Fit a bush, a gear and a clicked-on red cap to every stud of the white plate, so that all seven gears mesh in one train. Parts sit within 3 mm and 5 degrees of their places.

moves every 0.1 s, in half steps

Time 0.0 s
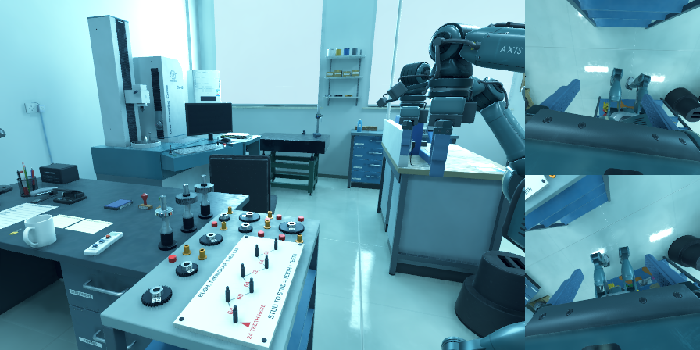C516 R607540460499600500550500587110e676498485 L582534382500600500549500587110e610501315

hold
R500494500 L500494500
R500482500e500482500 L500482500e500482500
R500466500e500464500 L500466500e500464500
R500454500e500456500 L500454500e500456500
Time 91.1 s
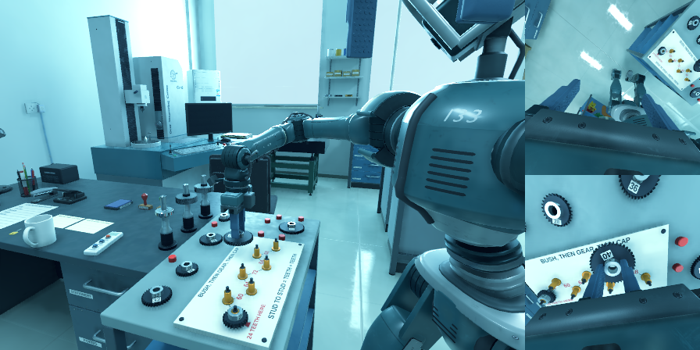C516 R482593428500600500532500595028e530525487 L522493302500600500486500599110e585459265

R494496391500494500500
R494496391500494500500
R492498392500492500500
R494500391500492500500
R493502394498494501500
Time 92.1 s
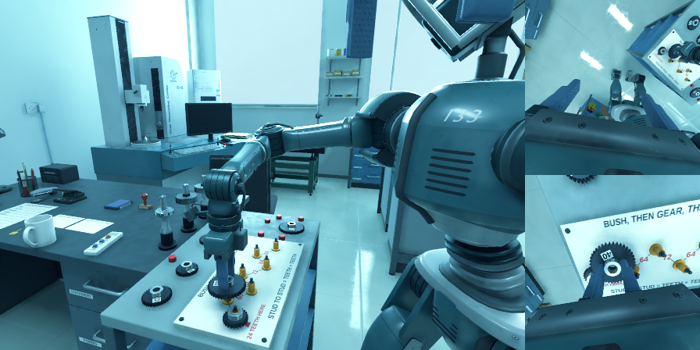C516 R479598385500600500525500597028e506531454 L522493302500600500486500599110e585459265

hold
hold
hold
R500506500500492500500
R500514500500486500500
R500522500
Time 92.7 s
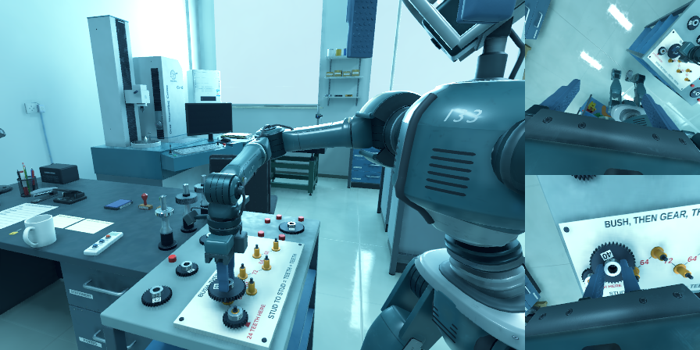C516 R479600386500600500520500598028e506532454 L522493302500600500486500599110e585459265

R500526500500498500500
R500526500
R500518500
R500508500
hold
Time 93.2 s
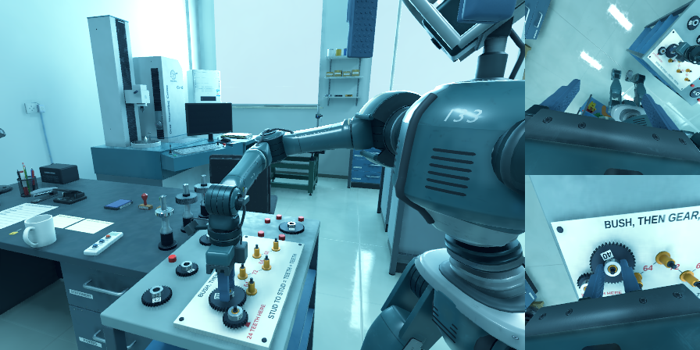C516 R479606386500600500519500598028e506535453 L522492302500600500486500599110e585459265

hold
R500498500
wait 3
R500500500500500500510
R500500500500500500508
hold
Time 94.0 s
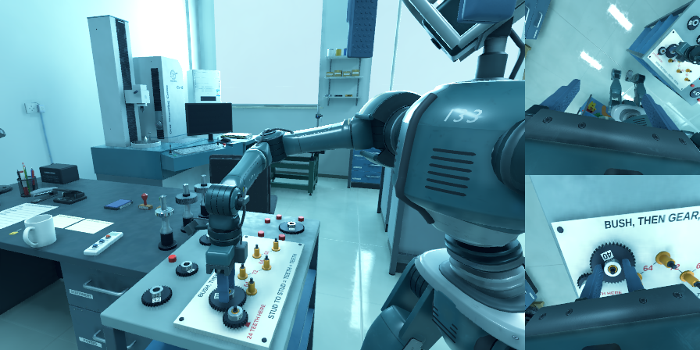C516 R479606386500600500519500598036e506535453 L522493302500600500486500599110e585459265

hold
R500500500
R500484500
R501464504500500500507
R496458534500502500500
R491466569500506500500
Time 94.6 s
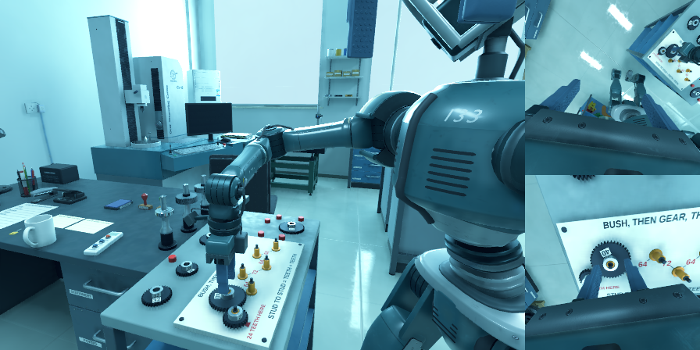C516 R479600388500600500519500598043e507532456 L522493302500600500486500599110e585459265

R486480594500510500500
R484494602499512498500
R486500604499512498500
R485500607500512500500
R485500607501510502500
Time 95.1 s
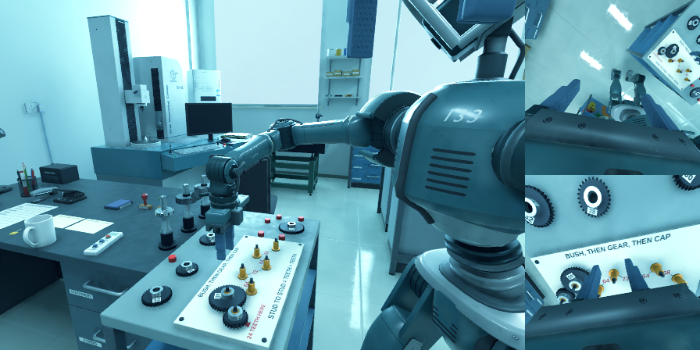C516 R475597416500600499530501596043e518529476 L522493302500600500486500599110e585459265

R485500607502510499500
R486500604502512499500
R484502605500512500500
R484502605500512500500
R485500607500512500500e536490529
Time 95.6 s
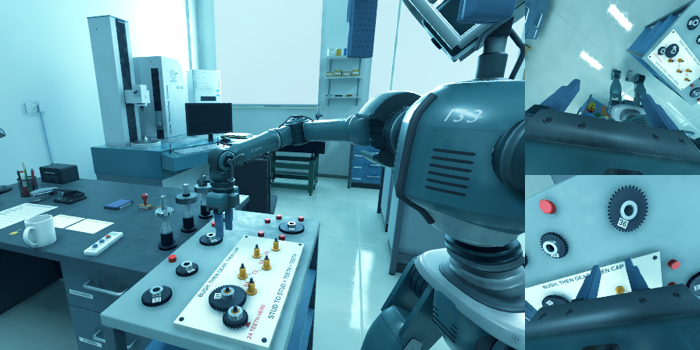C516 R471597446500600500540500592043e531527488 L522493302500600500486500599110e585459265

R486500604500510500500e530488523
R485500607503510501500
R487500605503512501500
R486500604500512500500
R484502605500516500500
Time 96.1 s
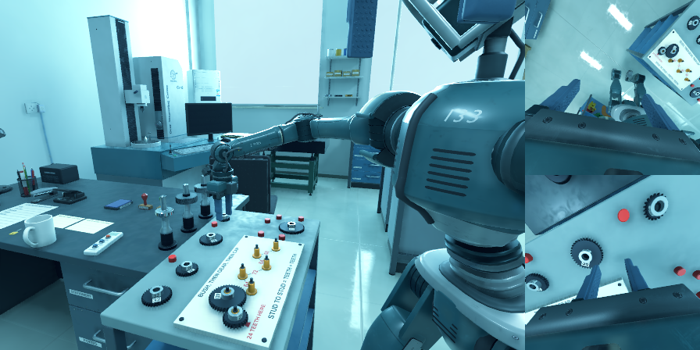C516 R468597472500600500548500587043e538525493 L522493302500600500486500599110e585459265

R484506605500518500500
R486514601500514500500
R487522595
R490530567
R494534538
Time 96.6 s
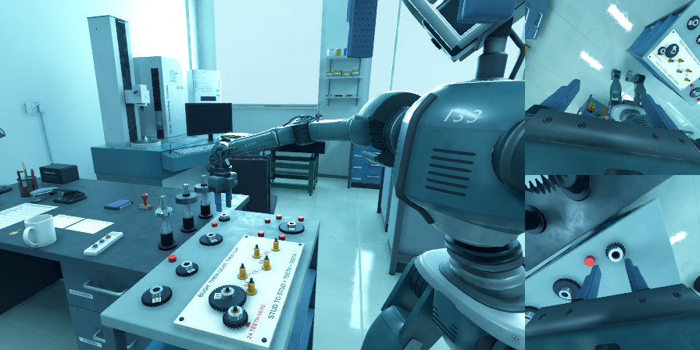C516 R464602501501600499558500582043e536528492 L522493302500600500486500599110e585459265

R497526514
R499514503
R499506498
hold
R500500500
hold
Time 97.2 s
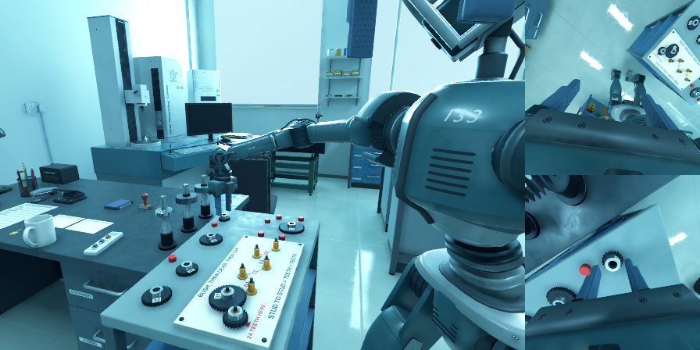C516 R464606503500600500557500582043e534530490 L522493302500600500486500599110e585459265

hold
R500512500
R498526501501502502460
R498524501501502502460
R500510500500500500462
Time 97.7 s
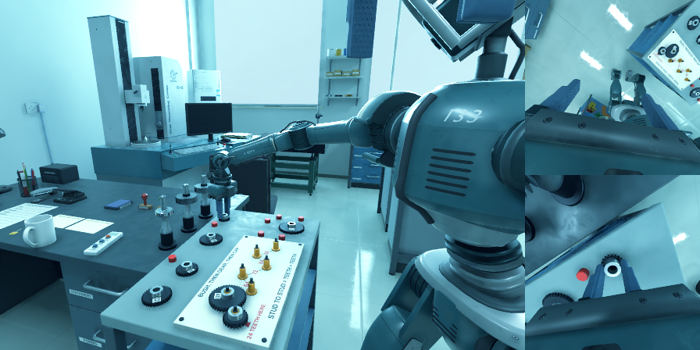C516 R464610503500600500558500581028e534531490 L522493302500600500486500599110e585459265

hold
hold
hold
R501478497
R502454489
R509436467
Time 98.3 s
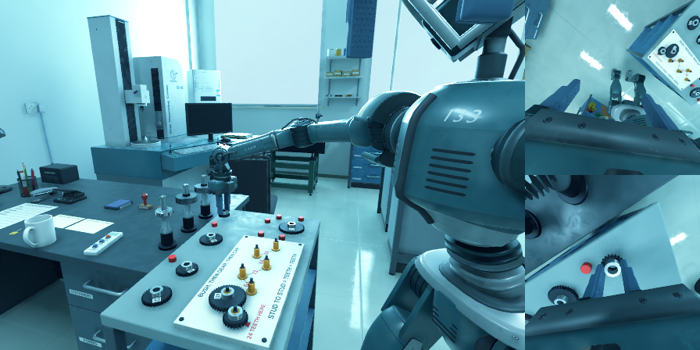C516 R464603501500600500558500582028e535529491 L522493302500600500486500599110e585459265

R517432440
R523446419500496500500e525472519
R524468407499490498500
R525484401499490498500
R527494400500492500500
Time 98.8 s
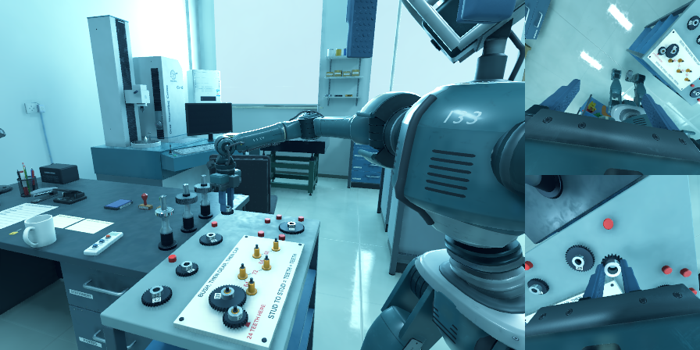C516 R470593479500600500553500584028e541524495 L522493302500600500486500599110e585460265

R528498399500492500500
R527500397499492498500
R526500398499492498500
R528498399499492498500
R528498399500494500500
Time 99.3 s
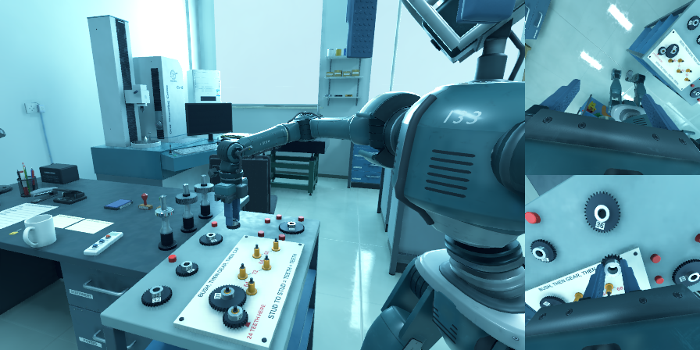C516 R478593448500600501547499589028e537525493 L522493302500600500486500599110e585460265

R527500400500494500500e465500477
R527500400497492499500
R527500400497492499500
R527500400500494500500
R527500400500492500500
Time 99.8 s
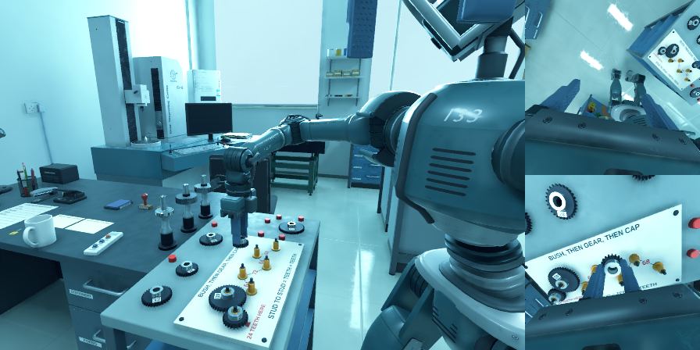C516 R485593420500600500541500591028e526527484 L522493302500600500486500599110e585459265

R527500400500490500500
R527500400500492500500e448504441
R528504402499492498500
R523508412
R516520441500498500500
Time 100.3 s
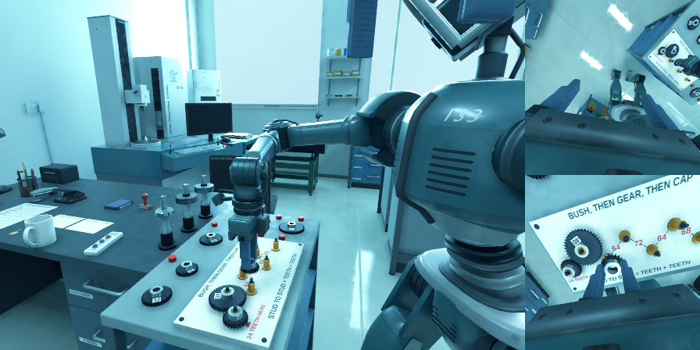C516 R491594397501600500535499594028e512529467 L522493302500600500486500599110e585459265

R508526473
R503520493
R500512500
hold
hold
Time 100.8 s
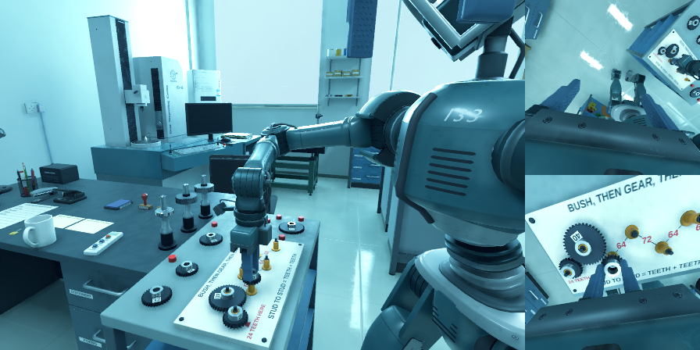C516 R492599393500600500534499594028e511532464 L522493302500600500486500599110e585459265

hold
R498506501
R497516499500498500500
R497524499
R500526500
R500526500
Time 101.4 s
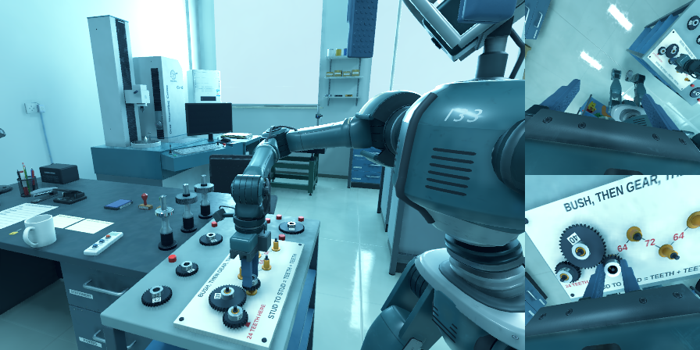C516 R492603393500600501533499594028e511534463 L522493302500600500486500599110e585459265

R500520500
R500514500
hold
hold
R500500500
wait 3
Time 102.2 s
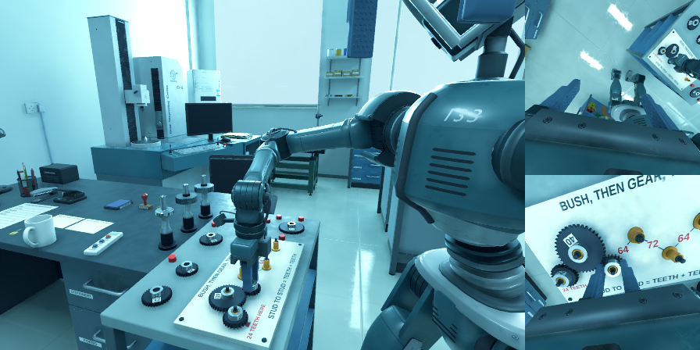C516 R492606393500600501533499594028e511535463 L522493302500600500486500599110e585459265

R500500500500500500510
R500500500500500500508
hold
R500500500
R500492500
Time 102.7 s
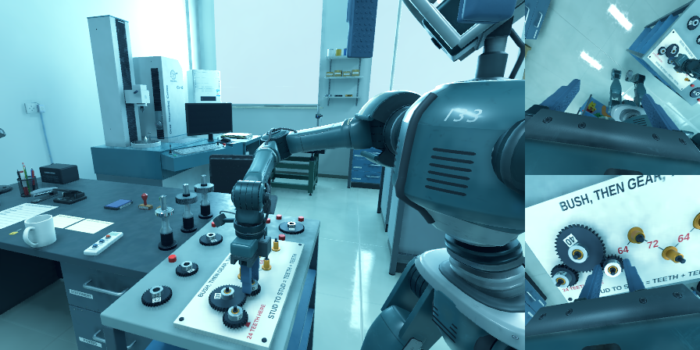C516 R492606393500600501533499594036e511535463 L522493302500600500486500599110e585459265

R500472500
R505454514500500500507
R516452549
R529462582
R536478596
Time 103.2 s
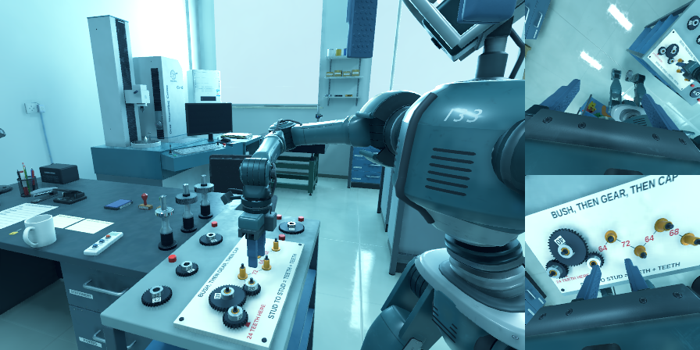C516 R496595406500600500534500594043e517530474 L522493302500600500486500599110e585459265

R538494600500498500500
R538500602
R537500601
R538500602
R538502602
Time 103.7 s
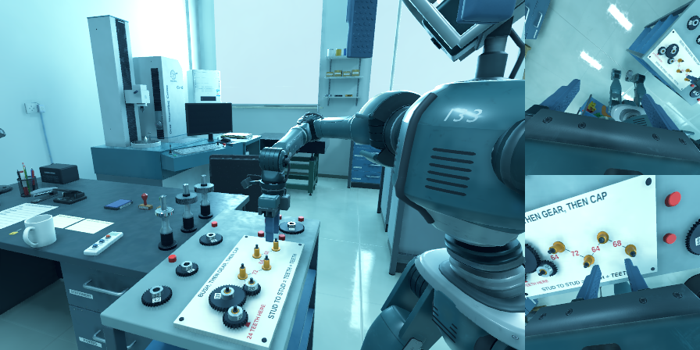C516 R507595434500600500533500595043e542525495 L522493302500600500486500599110e585459265

R538502600
R538500602
R537500601500498500500
R537502601
R538506602e601480507
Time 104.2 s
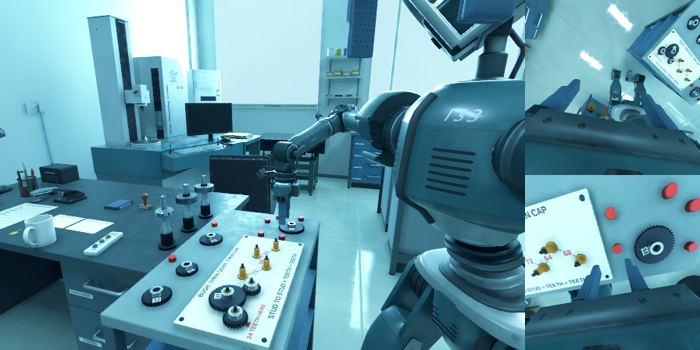C516 R518595462500600500532500595043e573518504 L522493302500600500486500599110e585459265

R537514601e591484499
R534526593e569486495
R528536578
R516540545
R508538519
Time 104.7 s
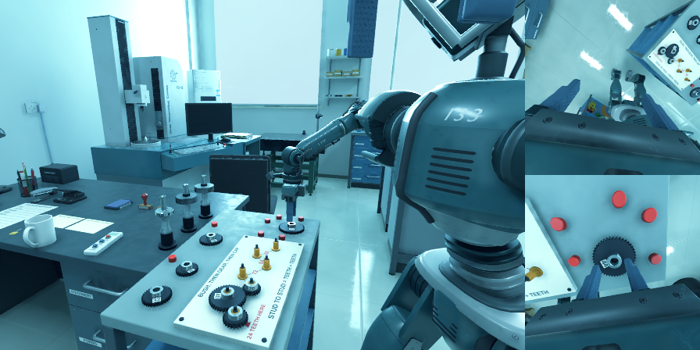C516 R525604481500600500532500595043e588515504 L522493302500600500486500599110e585459265

R502524506
R498510501
hold
hold
R500516500
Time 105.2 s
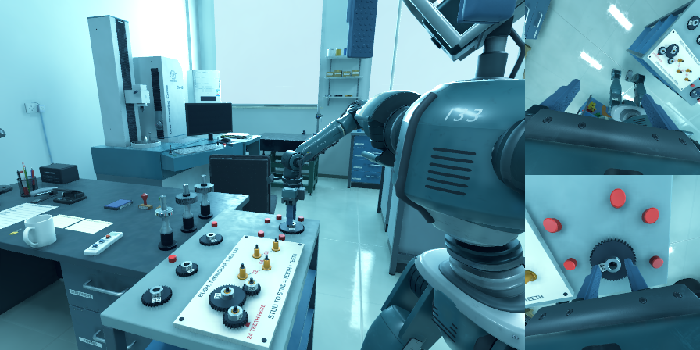C516 R525606482500600500532500595043e587515504 L522493302500600500486500599110e585459265

R501530502500498500460
R501522502500500500460
R500506500500500500460
hold
hold
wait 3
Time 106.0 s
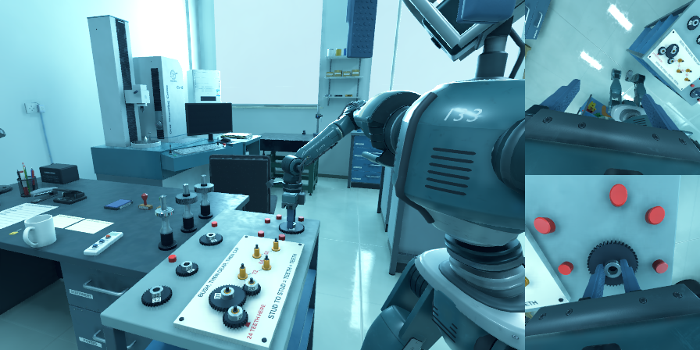C516 R525610482500600500531500595028e585515504 L522493302500600500486500599110e585459265

R498476497
R494450487
R481432465
R469428439e482516502
R457444418500502500500
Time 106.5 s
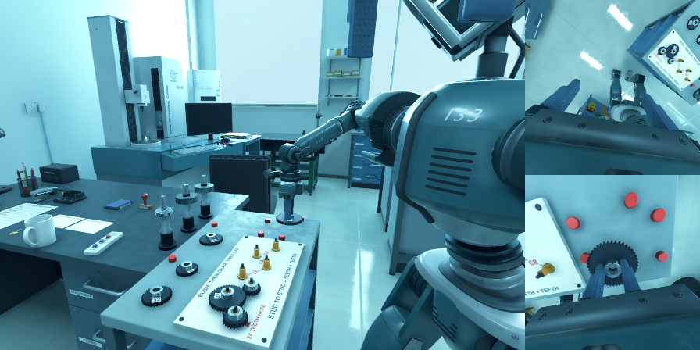C516 R523599477500600500531500595028e585516504 L522492302500600500486500599110e585459265

R451466410500504500500
R450484404
R448492402500502500500
R450496404
R448498402498504501500
